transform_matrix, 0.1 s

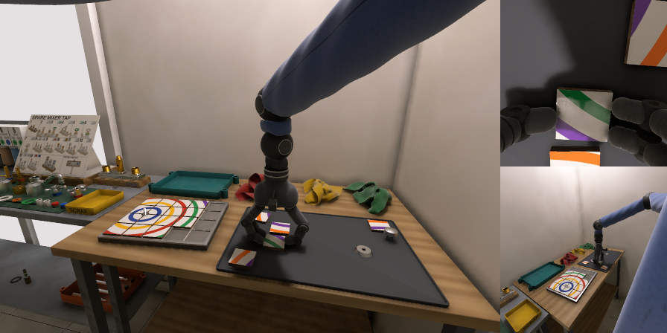R 708 -318 14, 0 0 -100, -33 94 0, 51, tips 0 -37 161, 15 36 162, -15 36 162. Base. Camera 225 -571 390, 79 54 -29, 56 -83 -1
matrix: -0.943 -0.331 -0.002 0.708 -0.331 0.943 -0.001 -0.318 0.002 0.000 -1.000 0.014; gripper: 0.051; thumb: 0.000 -0.037 0.161; index: 0.015 0.036 0.162; middle: -0.015 0.036 0.162
base: 0.000 0.000 0.000

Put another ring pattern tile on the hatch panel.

gripper: 0.041; thumb: 0.000 -0.032 0.159; index: 0.015 0.031 0.160; middle: -0.015 0.031 0.160
